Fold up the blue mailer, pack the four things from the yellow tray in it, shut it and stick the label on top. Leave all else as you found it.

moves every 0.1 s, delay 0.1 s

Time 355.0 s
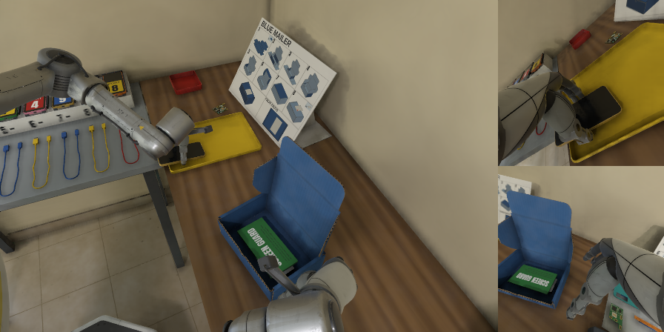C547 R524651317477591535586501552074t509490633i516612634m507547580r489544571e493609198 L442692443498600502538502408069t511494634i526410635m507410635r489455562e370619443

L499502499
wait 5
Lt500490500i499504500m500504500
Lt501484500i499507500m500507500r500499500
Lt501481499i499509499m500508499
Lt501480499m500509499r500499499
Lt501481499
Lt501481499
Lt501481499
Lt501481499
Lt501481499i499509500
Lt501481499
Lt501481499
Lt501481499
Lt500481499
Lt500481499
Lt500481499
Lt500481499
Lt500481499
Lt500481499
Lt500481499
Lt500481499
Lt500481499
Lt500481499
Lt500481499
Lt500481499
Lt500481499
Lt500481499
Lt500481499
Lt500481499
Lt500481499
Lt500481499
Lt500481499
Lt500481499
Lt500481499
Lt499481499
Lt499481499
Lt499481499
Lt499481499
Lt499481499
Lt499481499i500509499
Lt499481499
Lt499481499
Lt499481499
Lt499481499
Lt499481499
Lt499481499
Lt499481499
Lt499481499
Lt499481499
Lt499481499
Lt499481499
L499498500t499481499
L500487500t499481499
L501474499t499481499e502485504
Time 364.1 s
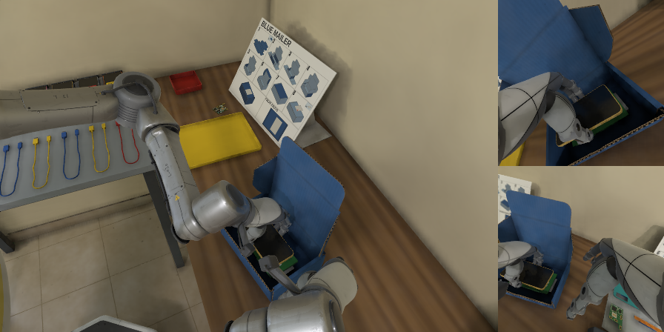C547 R524651317477591535586501552074t509490633i516612634m507547580r489544571e493609198 L508681354499600503418501443067t511493634i526410635m507410635r489454561e429618407

L500518502t500481499e497511498
L498513502t500481499
L498506501t500481499
L498501501t500481499
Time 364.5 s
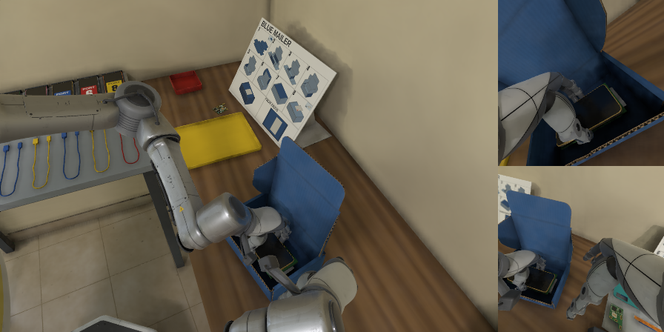C547 R524651317477591535586501552074t509490633i516612634m507547580r489544571e493609198 L508688355500600503418502443067t511493634i526410635m507410635r489454561e429621406

Lt500481499
Lt500481499
Lt500481499
Lt500481499
Lt500481499
Lt500481499
Lt500481499
Lt500481499
Lt500481499
Lt500481499
Lt500481499
Lt500481499i498508500
Lt500481499
Lt500481499
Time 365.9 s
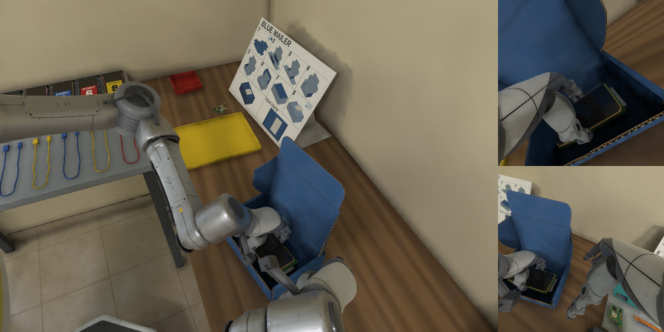C547 R524651317477591535586501552074t509490633i516612634m507547580r489544571e493609198 L508688355501600503418502443067t511493634i525410635m507410635r489454561e428621406

Lt500481499
Lt500481499
Lt500481499i500509500
Lt500481499
Lt500481499
Lt500481499
Lt500481499
Lt500481499
Lt500485499i499507499m500507499
Lt500494500i500503500m500503500
Lt500501500i500499500m500499500
hold
Li500499500m500499500
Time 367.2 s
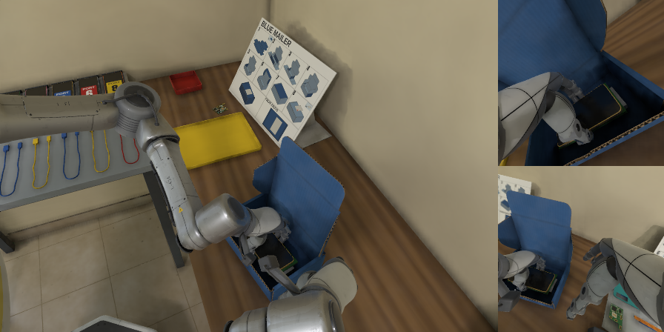C547 R524651317477591535586501552074t509490633i516612634m507547580r489544571e493609198 L508688355501600503418502443070t511495634i526409636m507409635r489454561e428621406

Lt500501500i500499500m500498500
Lt500502500i500497500m500496500
Lt499506500i500491500m500490500r500501503
Lt499507500i500486500m499486501r500501505
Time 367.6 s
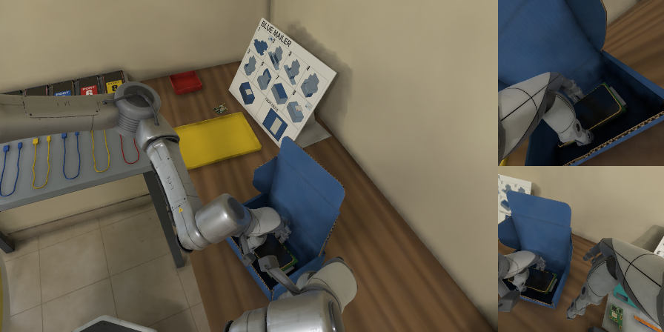C547 R524651317477591535586501552074t509490633i516612634m507547580r489544571e493609198 L508688355500600503418502443073t511497634i526408636m507408635r489454561e428621406

Lt499504500i499487499r500501506
Lt500499500i500496499m500497500r500501506
Li500502500m500502500r500501505
Lr500501504
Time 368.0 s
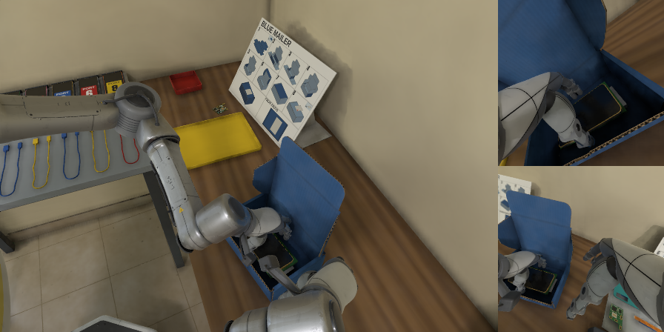C547 R524651317477591535586501552074t509490633i516612634m507547580r489544571e493609198 L508688355500600503418502443090t510501634i526395635m507396635r489455568e428621406

Lr500501502
Li500501500
hold
hold
hold
L499499501
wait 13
L497487500
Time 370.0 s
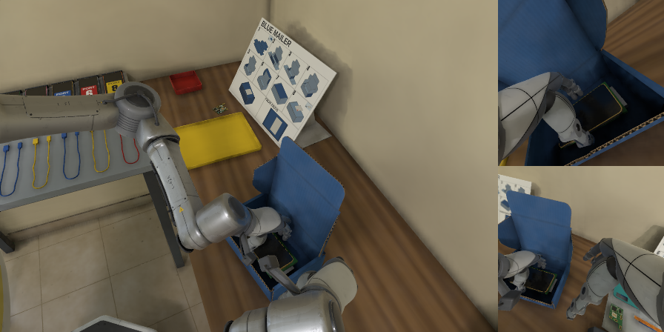C547 R524651317477591535586501552074t509490633i516612634m507547580r489544571e493609198 L508688355500600503418502443086t510500634i526398635m507398636r489457571e428621406

L496475499
L495465498
L495463497e504479505
L495465497e504479504
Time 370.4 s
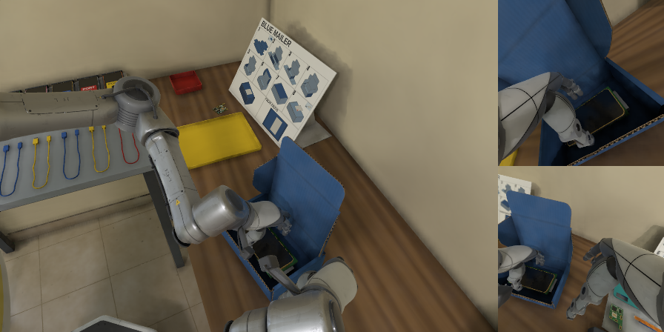C547 R524651317477591535586501552074t509490633i516612634m507547580r489544571e493609198 L507678354500600503418502443086t510500634i526398635m507398636r489457571e429615408

L495471497e503483503
L496483499
L498494500
hold
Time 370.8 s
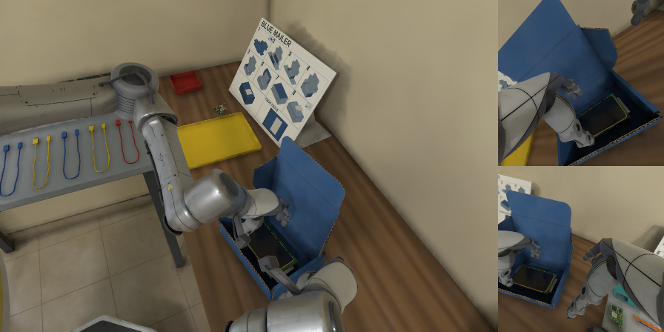C547 R524651317477591535586501552074t509490633i516612634m507547580r489544571e493609198 L505668353500600503418502443086t510500634i526398635m507398636r489457571e430611409

L499499500
hold
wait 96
Lt501491502i500491498m500496500r500500502
Lt507457502i501476492m500485499r500501517
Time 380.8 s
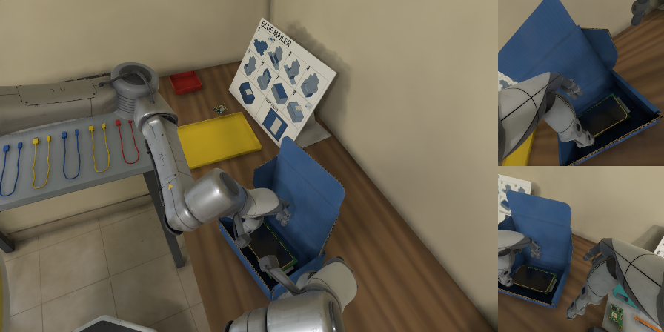C547 R524651317477591535586501552074t509490633i516612634m507547580r489544571e493609198 L506668353500600503418502443086t510500634i526398635m507398636r489457571e430611409

Lt513427491i502463483m499462493r496473551
Lt518410467i503458472m498452484r493418551
Lt513437468i502472479m498456477r492395519
Li501486487m499479486r495414482
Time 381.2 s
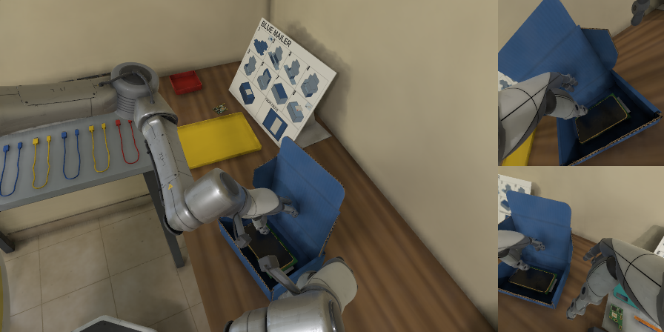C547 R524651317477591535586501552074t509490633i516612634m507547580r489544571e493609198 L506668353500600503418502443048t525417620i528353613m505353626r484406631e430611409

Lt502491492i500496496m500496497r499469485
Lt501496496i501503503m500509507r500494495
Lt500502500i502510510m500559521r502530517
Lt499509499i502524519m500604493r506584509
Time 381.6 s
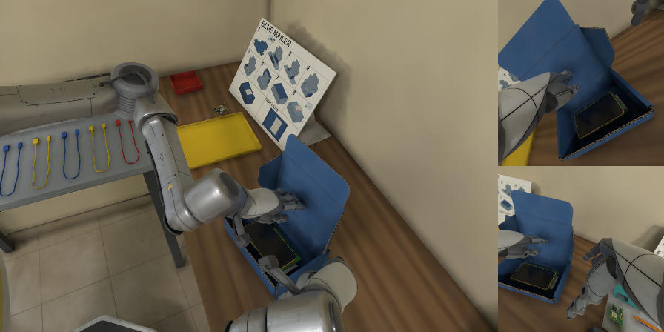C547 R524651317477591535586501552074t509490633i516612634m507547580r489544571e493609198 L506668353500600503418502443035t530398604i529348608m505347622r481351613e430611409

Lt498513499i502527519m501600449r508605467
Lt498514498i501521513m504555434r506575439
Lt499506496i500512506m502511460r502526444
Lt500503498i499507503m499500490r500501475
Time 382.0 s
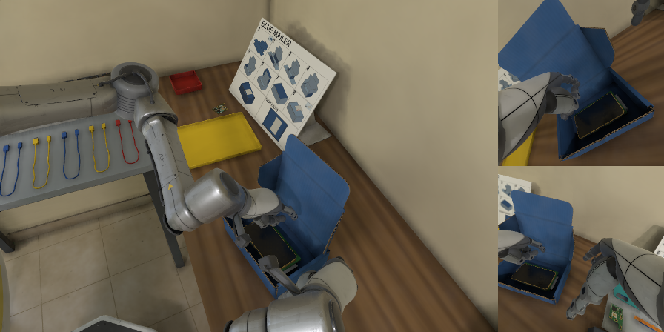C547 R524651317477591535586501552074t509490633i516612634m507547580r489544571e493609198 L506668353500600503418502443000t528411601i532376629m506458579r489461578e430611409

Lt499503501m500500497r500498492
Li500502501m500500497r500499497
hold
hold
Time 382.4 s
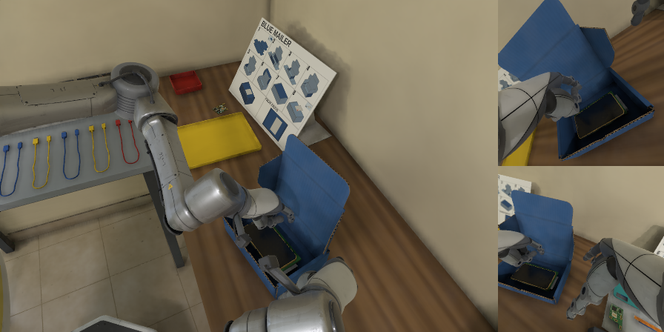C547 R524651317477591535586501552074t509490633i516612634m507547580r489544571e493609198 L506668353500600503418502443000t527414601i531381631m506457574r489459563e430611409

Lm500500497
hold
R499505506 L496491501499500500500
R499514515 L491478502m500500497
R499522524500499500500 L485463503498500501500
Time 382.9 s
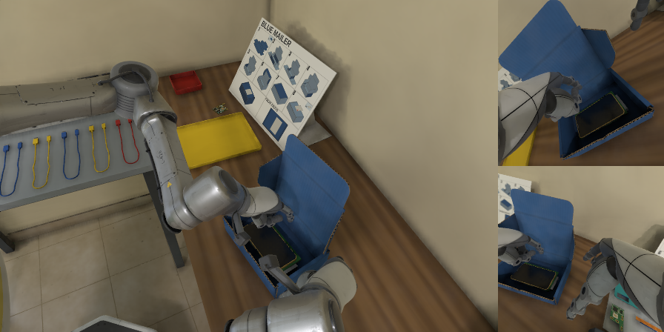C547 R524654319477591535585502552074t509490633i516612634m507547580r489544571e494613201 L504664353500600502418501443000t527414601i531381631m505456572r489459563e429609411

R499527529 L481453503497500502500e496474512
R499529529 L479447502497500503500e496469512
R499529526500499499500 L479443501497500503500m500500498e496469510
R499527518 L479443502498500503500e495463510
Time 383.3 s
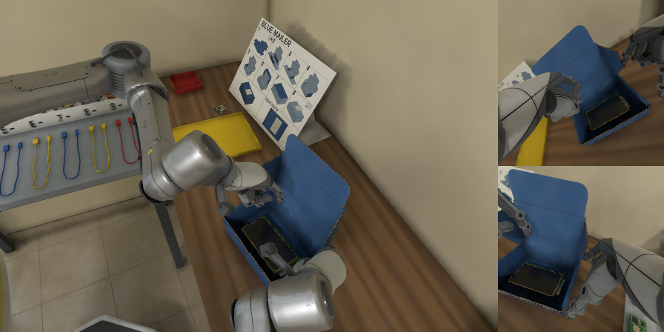C547 R524666331476591534585502553074t509490633i516612634m507547580r489544571e496624212 L496643354498600498418497443000t527414601i531382631m505456571r489459563e427597416

R499525508e499513509 L479443503498500503500e492451511
R499517501i501500500e497511504 L491449509497500503500e491455509
R500506499 L510456517496500504500e494468504
L529470525496500505500e500482498
